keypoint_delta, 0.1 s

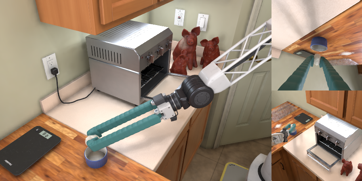R -153 611 586, -89 43 -14, 16 1 -99, 25. Camera 1641, 0 56 83, 100 0 0

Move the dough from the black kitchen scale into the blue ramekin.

R500504500500500495499500504
